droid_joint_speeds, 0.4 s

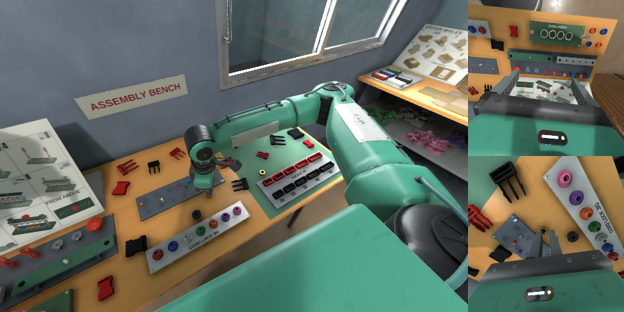R joints 85 34 -96 121 82 -85 23, 448 -92 59, -1 0 -100, -90 43 1, 15. L joints 101 82 -74 127 -71 111 -132, 386 401 286, -1 0 -100, 0 100 0, 110. Torso joints 559. Base. Camera 126 -32 569, 61 -28 -74, -42 -91 0

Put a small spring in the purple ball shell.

[-0.03, 0.03, 0.06, -0.33, 0.02, 0.01, 0.32, 0.87, 0.00, 0.00, 0.00, 0.00, 0.00, 0.00, 0.00, 0.00, 0.001, 0.000, 0.000, 0.000]
